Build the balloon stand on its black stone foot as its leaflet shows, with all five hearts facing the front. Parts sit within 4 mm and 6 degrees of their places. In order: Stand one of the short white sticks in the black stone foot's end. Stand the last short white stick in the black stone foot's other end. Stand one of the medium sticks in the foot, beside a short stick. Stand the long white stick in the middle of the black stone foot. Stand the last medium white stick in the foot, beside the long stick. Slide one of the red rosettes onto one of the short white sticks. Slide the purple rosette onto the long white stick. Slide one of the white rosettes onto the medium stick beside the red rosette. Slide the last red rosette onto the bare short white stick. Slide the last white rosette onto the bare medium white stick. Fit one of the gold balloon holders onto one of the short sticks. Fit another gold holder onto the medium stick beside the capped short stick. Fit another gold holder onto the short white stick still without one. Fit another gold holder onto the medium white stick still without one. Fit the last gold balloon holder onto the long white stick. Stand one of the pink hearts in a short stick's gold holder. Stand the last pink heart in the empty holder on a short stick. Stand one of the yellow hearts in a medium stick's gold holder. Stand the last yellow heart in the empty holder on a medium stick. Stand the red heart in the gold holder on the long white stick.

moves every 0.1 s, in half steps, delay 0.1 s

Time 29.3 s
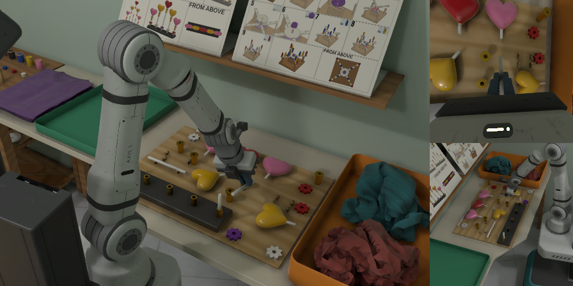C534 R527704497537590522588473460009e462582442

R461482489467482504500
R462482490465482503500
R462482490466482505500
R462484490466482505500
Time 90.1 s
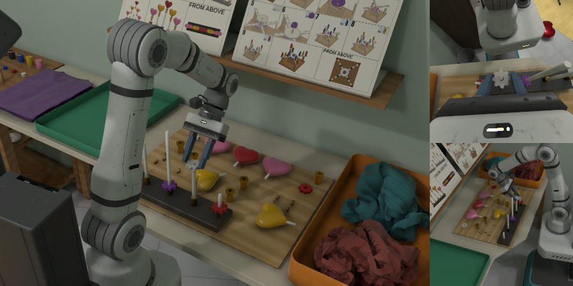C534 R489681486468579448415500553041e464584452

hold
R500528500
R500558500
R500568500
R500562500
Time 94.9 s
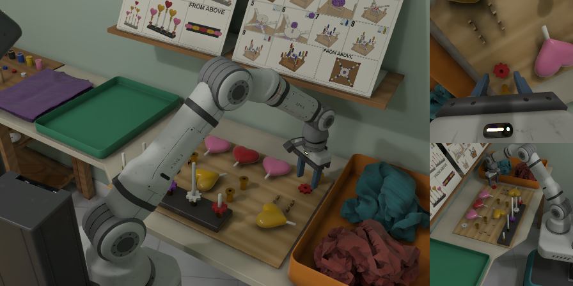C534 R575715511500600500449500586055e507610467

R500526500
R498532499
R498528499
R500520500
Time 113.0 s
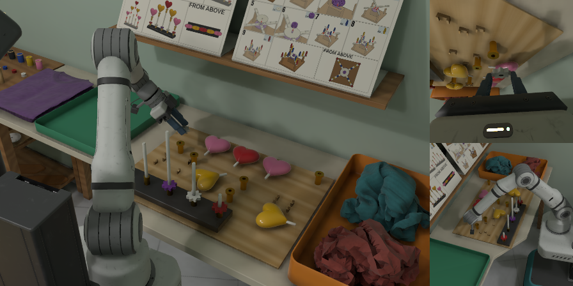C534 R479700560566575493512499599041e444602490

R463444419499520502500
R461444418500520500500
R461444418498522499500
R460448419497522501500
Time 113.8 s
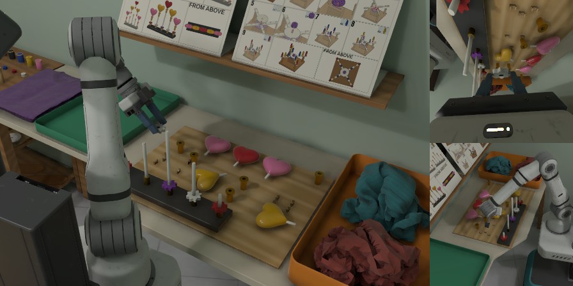C534 R462677526560576474540499591041e441586463

R465476427497520501500
R471494441497516501500
R479508456498512499500
R488510476500506500500
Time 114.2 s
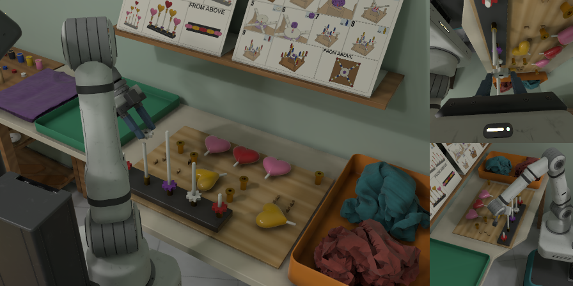C534 R456674512556575466551500586041e441583453

hold
hold
hold
R500502500
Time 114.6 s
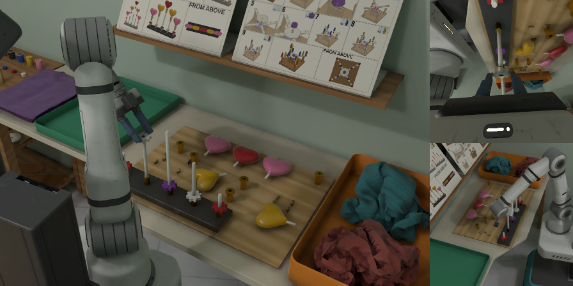C534 R455675510556575465553500585041e441583452

R500506500
R500510500
R500512500
R500512500
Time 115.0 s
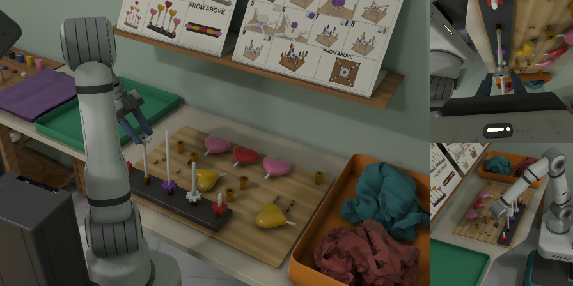C534 R455676510556575465553500585041e440583453

R500512500
R500510500
R500510500
R500510500
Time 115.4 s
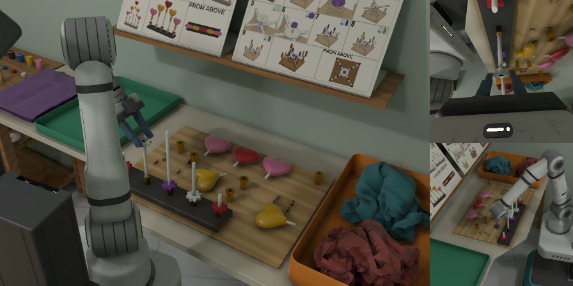C534 R455679510556575465553500585041e440583454

R500510500
R500506500
R500504500
R500504500
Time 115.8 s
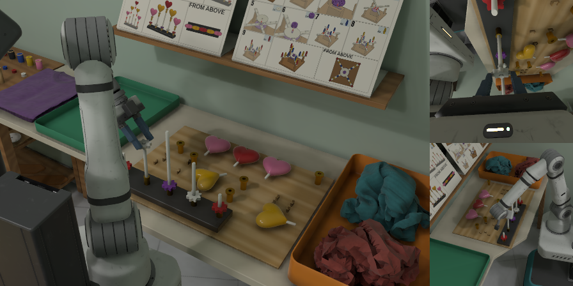C534 R455680510556576466553500585041e440584455

hold
hold
hold
R501530498
R501558498
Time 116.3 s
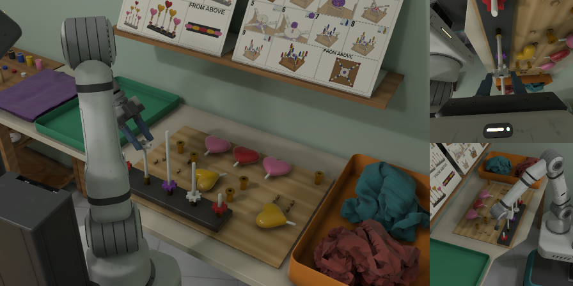C534 R455681510556576465553500585041e440584455

R500568500
R499562502
R500556500
R500552500
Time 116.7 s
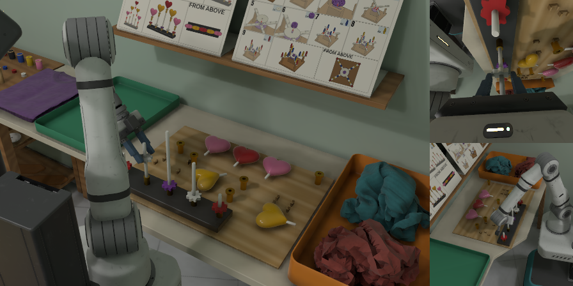C534 R455694510556575465553500585041e438587463

R500546500
R500542500
R500536500
R500530500
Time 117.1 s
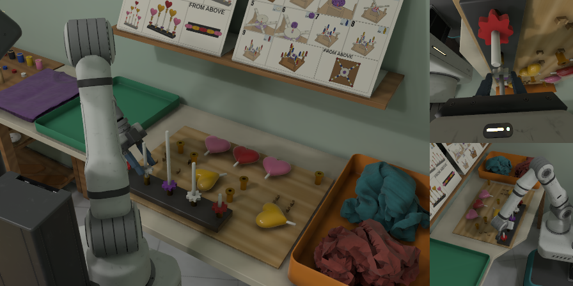C534 R455704510556575465553500585041e436590470

R500518500
hold
hold
R500500500500500500514
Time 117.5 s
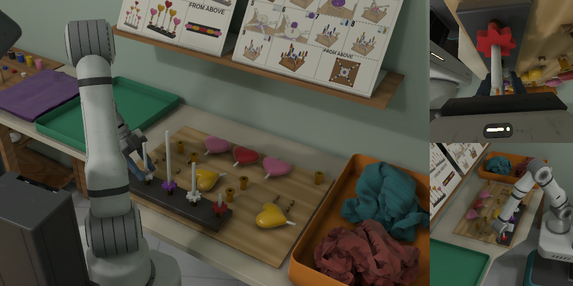C534 R455708510556576466553500585041e435592473

hold
hold
hold
hold
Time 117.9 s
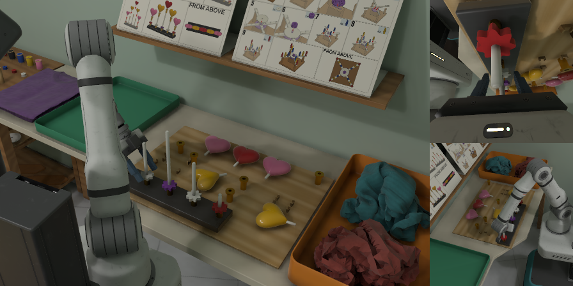C534 R455709510556575465553500585055e435592473

hold
R490486506
R480474517502502501500
R483478534504502506500
R495490551506502510500
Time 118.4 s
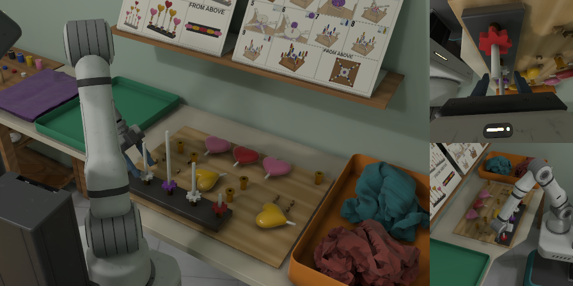C534 R452705512555576466553500585055e435591472

R512496569508502515500
R527500581511502519500
R543502589514502521500
R554504592514502521500
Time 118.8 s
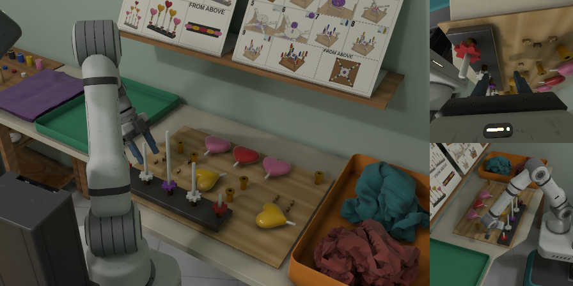C534 R456704527545584470555500584055e438592476

R559504592514502521500
R560504590514502521500
R556506584514502521500
R552510575515500519500
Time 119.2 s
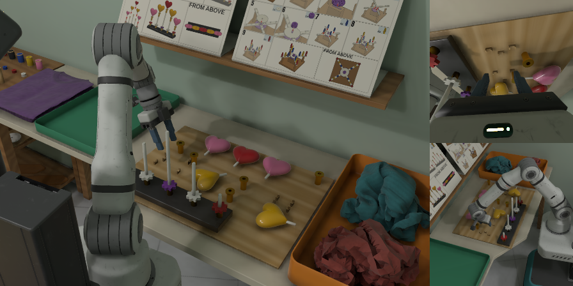C534 R468705547531593478556501583055e447596483

R541516561512500513500
R529522544509500509500
R515518523
hold
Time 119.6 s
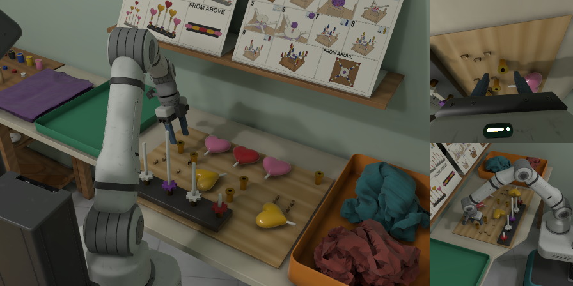C534 R476709558522596485556500583055e453601489

hold
hold
R500512500500500500486
R500522500
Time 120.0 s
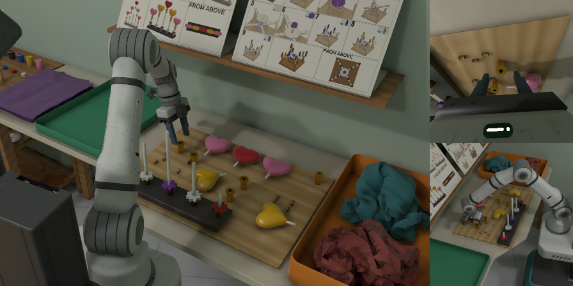C534 R477709559522596486556500583055e454602490

R501528498
R501526498
R498520499
R499512502
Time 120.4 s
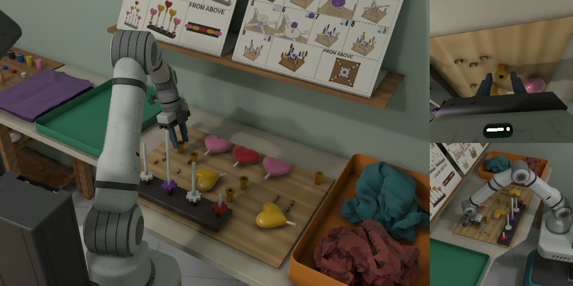C534 R477715558522596485556500583041e454604492

R500504500
hold
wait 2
R500500500500500500460
hold
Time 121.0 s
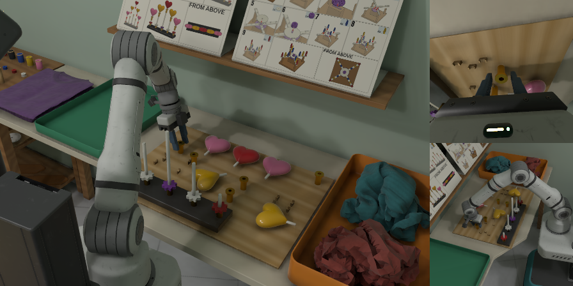C534 R477716559522596485556500583041e454604493

hold
hold
hold
hold
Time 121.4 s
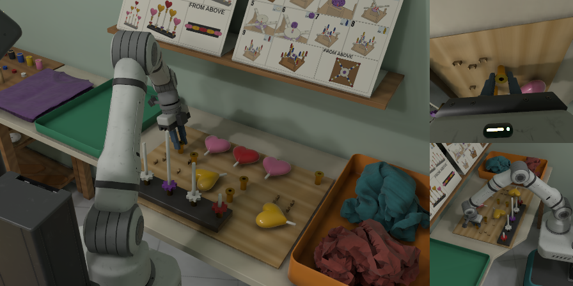C534 R477716559522596485556500583027e454605493

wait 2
R496476496
R487452489500502500500
R471442474500506500500
R452448458500508500500
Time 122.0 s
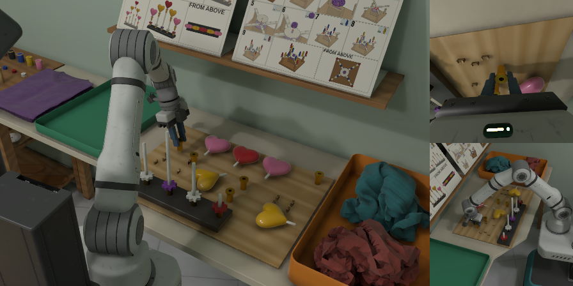C534 R475711558522597486557500583026e454602490

R438450444500510500500
R431448436498512499500
R428450435497512501500
R427452432497512501500
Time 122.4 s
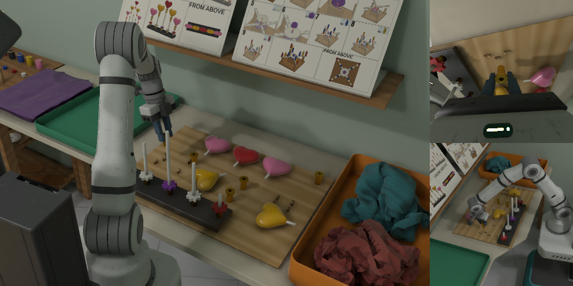C534 R463700547521596484562499578026e448593478

R426454429499512502500
R428454430500512500500
R431458436500510500500
R437466442499510502500
